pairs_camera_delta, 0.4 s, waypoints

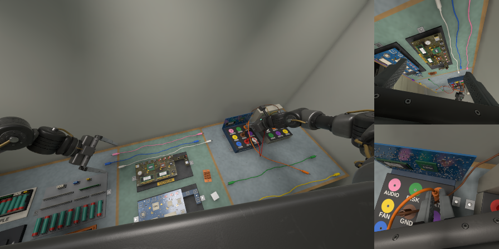R 388 6 869, -37 13 92, 77 -51 38, 12. L -341 141 598, 57 43 70, 21 -90 38, 110. Base. Head -9 53. Camera 766, 0 -61 -80

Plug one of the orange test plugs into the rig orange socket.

R: position x=+0 y=+9 z=+10 rotation rx=-0.6 ry=+0.1 rz=-0.6 grip=-12 | L: position x=+1 y=-2 z=+1 rotation rx=-0.2 ry=-0.2 rz=-0.2 | base forward=+0 left=+0 turn_left=-0.1
